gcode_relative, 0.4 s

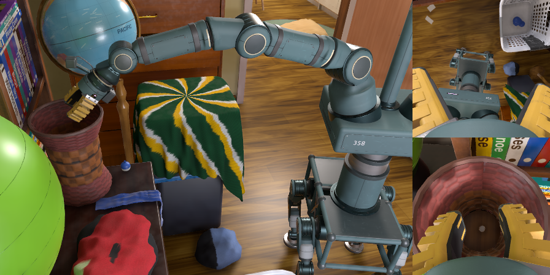R 347 -956 278, 25 -70 -67, -89 -44 13, 42. L 550 -16 472, 0 0 -100, 0 -100 0, 87. Camera 1151 -548 794, -81 -5 -59, -8 100 2

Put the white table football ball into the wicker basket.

T1 G91 G1 X-18.5 Y48.2 Z56.3 A0.1 B0.2 C0.3 S81.6
